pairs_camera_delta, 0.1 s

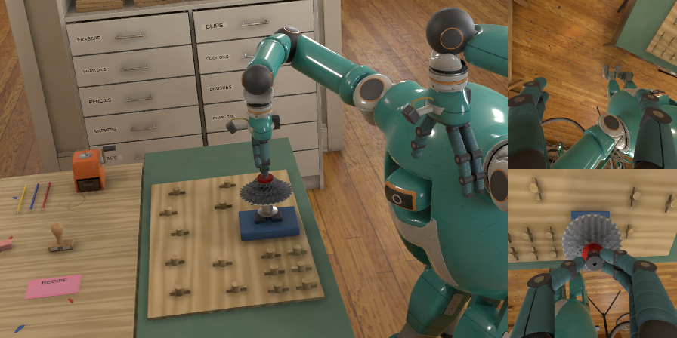R 24 -8 1917, 7 85 52, -14 -51 85, 21, tips 0 -19 144, 12 18 146, -12 20 146. L 314 -2 1277, 7 88 47, -42 -40 81, 126, tips 0 75 145, 12 -74 147, -12 -74 147. Base. Camera 1092, -7 -88 -47

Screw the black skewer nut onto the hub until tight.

R: position x=+2 y=-1 z=+0 rotation rx=-0.9 ry=-11.0 rz=-5.9 grip=+1 thumb thumb_x=+0 thumb_y=+0 thumb_z=+0 index index_x=+0 index_y=+1 index_z=+0 middle middle_x=+0 middle_y=+0 middle_z=+0 | L: position x=+0 y=+0 z=+0 | base forward=+0 left=+0 turn_left=+0.0
